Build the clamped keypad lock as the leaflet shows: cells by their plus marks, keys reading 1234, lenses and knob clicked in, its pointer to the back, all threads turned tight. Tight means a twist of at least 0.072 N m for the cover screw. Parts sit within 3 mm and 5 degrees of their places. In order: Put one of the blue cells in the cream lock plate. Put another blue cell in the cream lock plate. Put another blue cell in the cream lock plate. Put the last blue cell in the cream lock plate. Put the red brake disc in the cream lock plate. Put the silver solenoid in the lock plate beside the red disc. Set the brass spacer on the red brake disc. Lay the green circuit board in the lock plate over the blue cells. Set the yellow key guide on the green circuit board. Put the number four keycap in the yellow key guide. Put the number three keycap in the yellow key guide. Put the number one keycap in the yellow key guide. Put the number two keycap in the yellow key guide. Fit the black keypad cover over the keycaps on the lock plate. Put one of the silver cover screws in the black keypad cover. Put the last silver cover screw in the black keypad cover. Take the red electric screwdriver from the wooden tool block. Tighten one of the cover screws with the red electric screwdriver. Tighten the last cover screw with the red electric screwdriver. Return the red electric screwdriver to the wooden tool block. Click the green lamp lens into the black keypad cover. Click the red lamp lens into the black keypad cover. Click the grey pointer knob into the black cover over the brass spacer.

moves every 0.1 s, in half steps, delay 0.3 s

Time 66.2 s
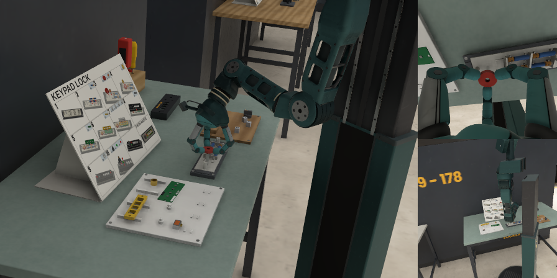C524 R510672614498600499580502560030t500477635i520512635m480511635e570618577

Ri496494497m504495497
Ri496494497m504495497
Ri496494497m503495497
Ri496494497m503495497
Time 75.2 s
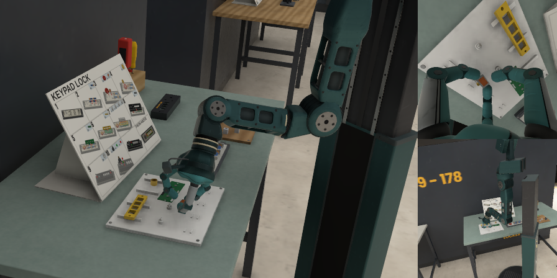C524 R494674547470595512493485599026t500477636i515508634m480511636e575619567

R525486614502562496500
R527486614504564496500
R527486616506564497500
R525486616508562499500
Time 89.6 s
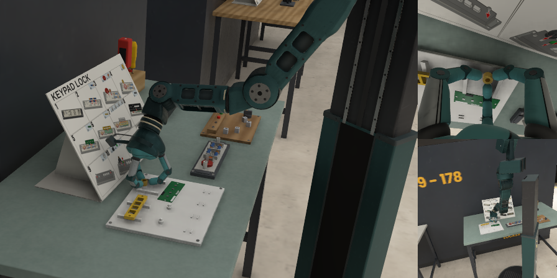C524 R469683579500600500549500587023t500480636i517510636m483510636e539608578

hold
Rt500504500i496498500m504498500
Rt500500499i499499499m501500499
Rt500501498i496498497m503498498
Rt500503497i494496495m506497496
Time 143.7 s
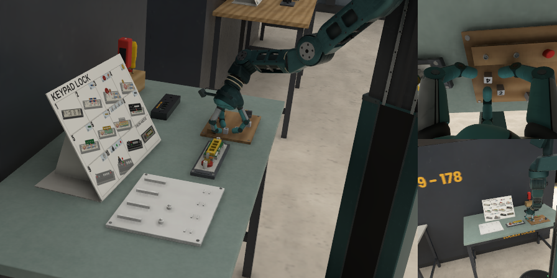C524 R525682678500600500572500569039t500473637i525514636m476514637e582598649

Rt500502500i496498500
Rt500498498i498499498m503498498
Rt500501497i496498496m504498497
Rt500500498i498498497m502498498
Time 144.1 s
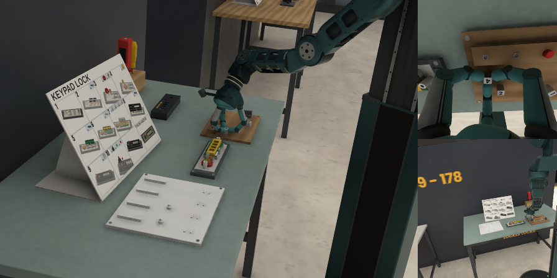C524 R525682678500600500572500569017t500484637i515508637m485508637e582598649

Rt500502499m502498499
Rt500502500i498498500
hold
Ri498498499
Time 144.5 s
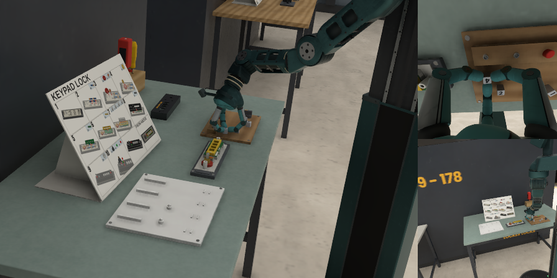C524 R525682678500600500572500569015t500483635i513508635m487507635e582598649

hold
R500498500
R500490500498500500500i499498498m501498499
R500480500496496499500i499497498m501498499
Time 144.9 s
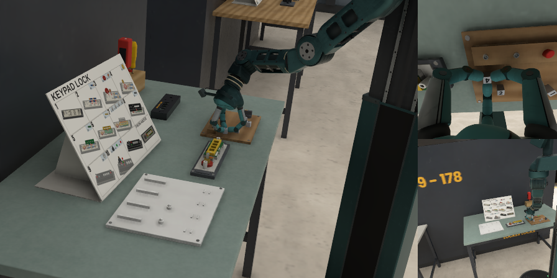C524 R525682678500600500572500569015t500483636i513508636m487507636e582598649

R499474498496488499500i499497499m501498499
R498474493498476500500i499497499m501498499
R496480484502458499500i499497499m501498499
R495484478506444499500i499497499m501498499
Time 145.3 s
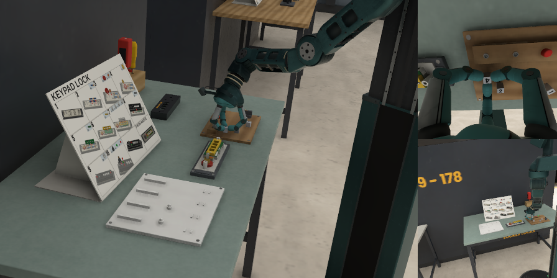C524 R525680678500600498571501570015t500483636i513508636m487507636e582598649

R495488472506432499500i499497499m501498499
R495490472506428499500t500502499i498497499m501497499
R493490471506426499500i498496498m502497499
R495492472504424499500t500503498i497496497m502496498
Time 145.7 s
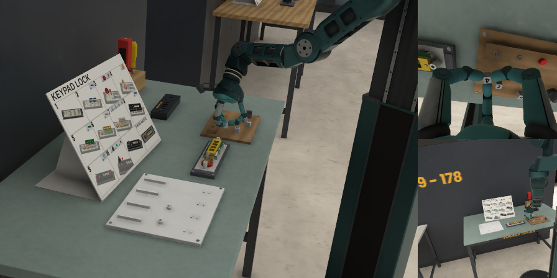C524 R524675675501600500549499587015t500483636i514508636m487507636e579597649

R495490472502424500500i497496497m502496498
R495490472502424500500i497496498m502496498
R494490474500424500500i497496498m502496499
R494490474500424498500i497496498m502496499
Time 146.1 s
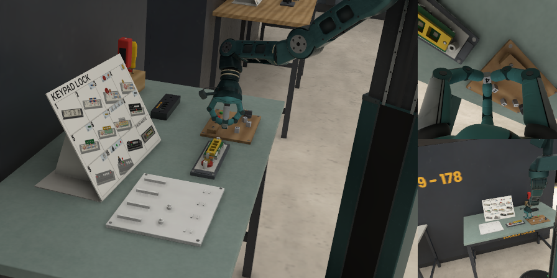C524 R523673670499600505497495600014t500483636i513508636m488507636e573593647

R492490473499424498500i497496498m502496499
R493492471499422498500i498496498m502496498
R492492473496424499500i498496498m502496498
R492494473496424499500i497496498m502496498
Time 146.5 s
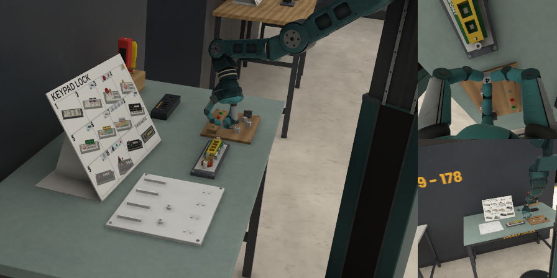C524 R522671664496600504444494583014t500484636i513508636m488507636e567589644

R492492473497424497500i497496498m502496498
R492490473497424495500i497496498m502496498
R492490473498426493500t500503499i497496498m502496498
R493488471496426493500i497496497m502496498
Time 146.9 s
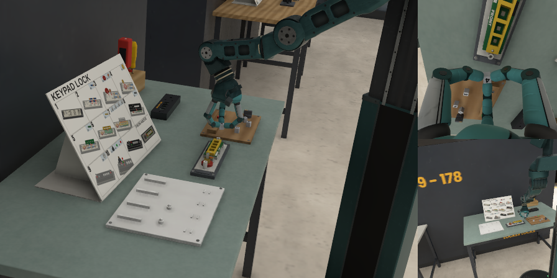C524 R520670658496600500409496540014t500484636i513508636m488507636e562586639

R493488471496430491500i497496497m502496498
R495488470498434491500i497496497m502496498
R495488472500440492500i497496497m502496497
R498494473501448494500i497496497m502496497
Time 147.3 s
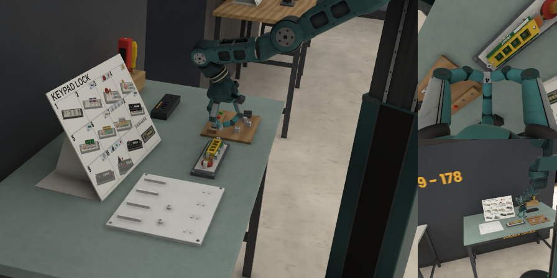C524 R518668653501600496401500486014t500484636i513508637m488507636e559586632

R499510479503458503500i497496497m502496498
R503530486502470509500t500502499i498497498m501497499
R504536493501482511500i498497498m501497499
R502530499501492513500i498497498m501497499
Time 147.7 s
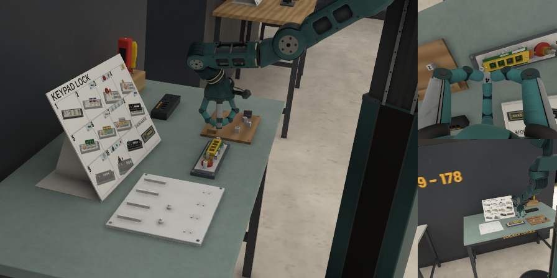C524 R517665647508600497417506445014t500484636i513508636m488507636e560590625

R500518500i498497498m501497499
R500506500501500504500i498497498m501497499
Ri498497498m501497499
Ri498497498m501497498
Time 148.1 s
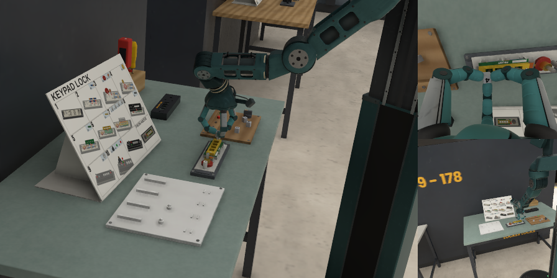C524 R518672645502600500426501433014t500484636i513508636m488507636e567597621

R500500500i498497498m501497498
Ri498497498m501497498
Ri498497498m501497499
Ri498497498m501497499
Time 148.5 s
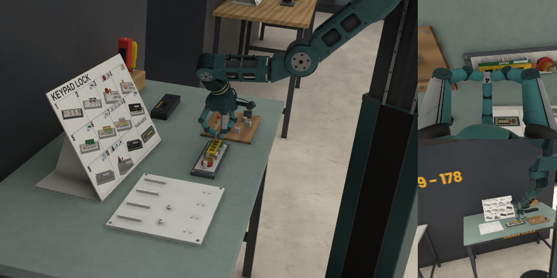C524 R518672645500600500426500432014t500484636i513508636m488507636e568598621

Ri498497498m501497499
Ri498497498m501497499
Ri498497498m501497499
R499504498i498497498m501497499
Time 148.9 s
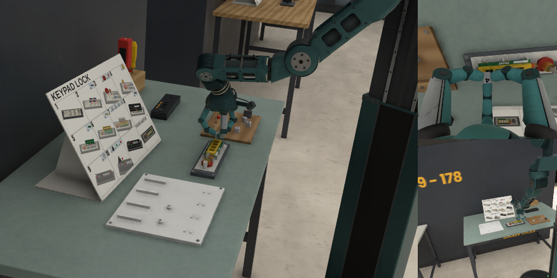C524 R518672645500600500426500433014t500484636i513508636m488507636e568598621

R497508495498498500500i498497498m501497499
R497510495i498497498m501497499
R497508497i498497498m501497499
R499512498i498497498m501497499
R500514498i498497498m501497499
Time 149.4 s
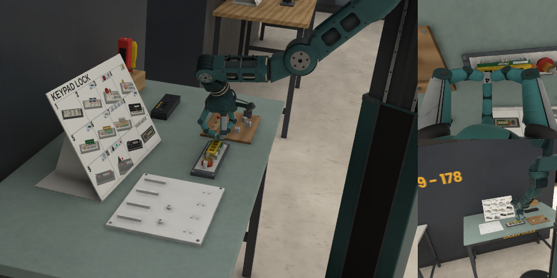C524 R517674645500600499427500432014t500484636i513508636m488507636e567598621

R502510499i498497498m501497499
R500504500i498497498m501497499
Ri498497498m501497499
Ri498497498m501497499
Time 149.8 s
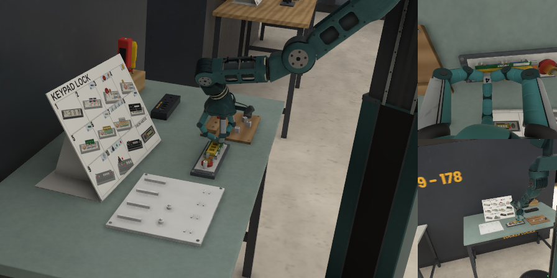C524 R517676644500600499427500432014t500484636i513508636m488507636e566597621

Ri498497498m501497499
Ri498497498m501497499
Rt500501499i499498499m501498499
Rt500501500i499499500m500499500
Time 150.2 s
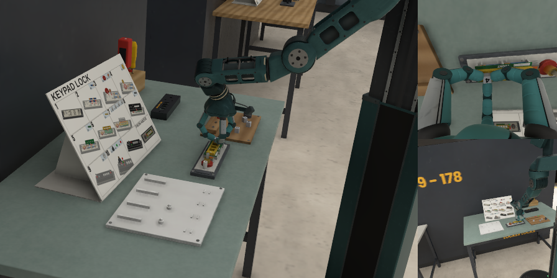C524 R517676644500600499427499432014t500484636i513508636m488507636e565596621

R500500500t500499500i501500500m499500500
Rt500499500i501501500m499501500
Rt500498500i502501500m498501500
Rt500497500i502501500m497502500
Rt500496500i503502500m497502500
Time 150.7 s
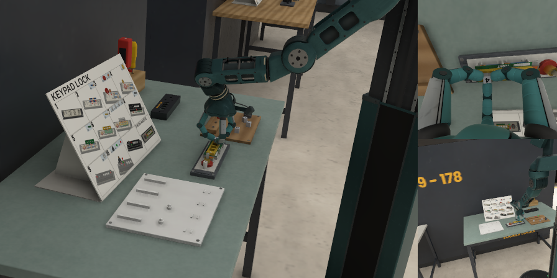C524 R517676644500600499427499432015t500483636i514508637m487507637e565596621

Rt500498500m496502500
hold
hold
hold
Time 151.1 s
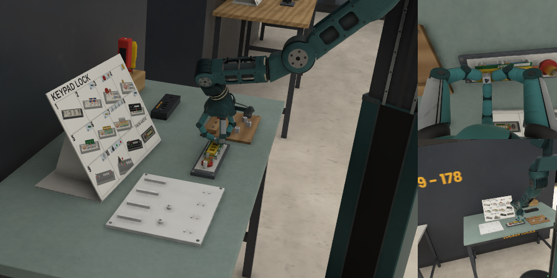C524 R517676644500600499427499432021t500480636i516509636m485509636e565596621

hold
R500476502
R503458505t500499500i501501500
R512464519
R523482539m499500500
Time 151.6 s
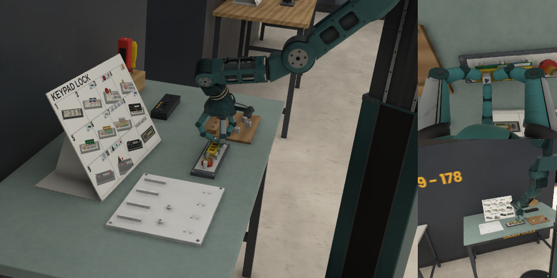C524 R517676644500600499427499432025t500479636i517510636m482510637e565596621

R538494565500504500500
R547500586
R554502600500504500500
R557500605500506500500
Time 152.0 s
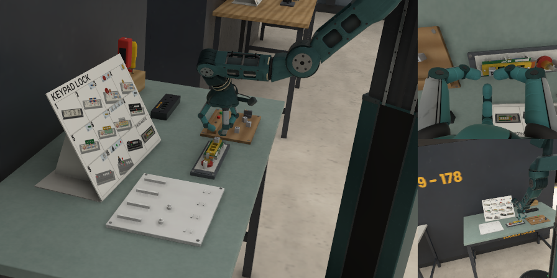C524 R519670648500600499427499432026t500478636i518511637m482510637e570600622

R559502605
R555502602502504499500
R556502600502504499500
R552500597502504500500
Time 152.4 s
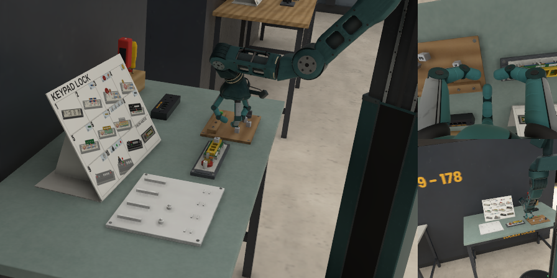C524 R530670668500600499424499435027t500478636i519511637m481511637e577603631

R542502580
R531508557502502499500
R517518531
R507526512
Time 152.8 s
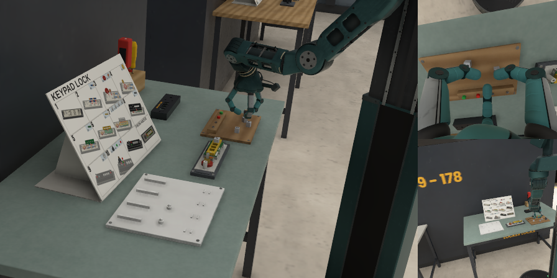C524 R542670690500600499423499437027t500478636i519511637m481511637e581602641

R501520502
hold
hold
R500500498
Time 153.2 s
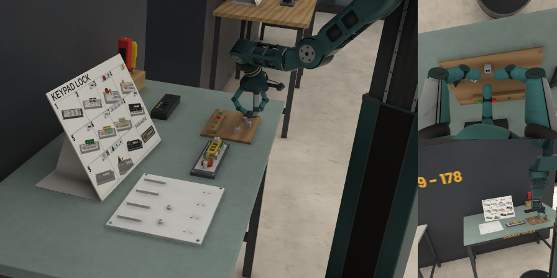C524 R546674698500600499422500437027t500478636i519511637m481511637e581599646

hold
hold
hold
R500516500
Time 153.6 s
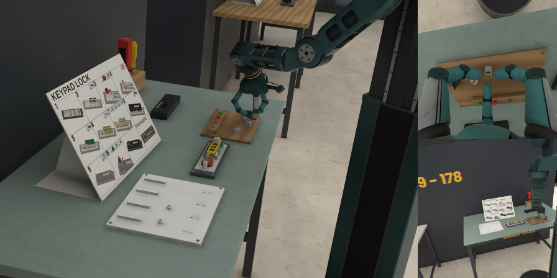C524 R546675698500600500422500437027t500478636i519511637m481511637e581599646

R500532498
R499534498
R498528500
hold
hold
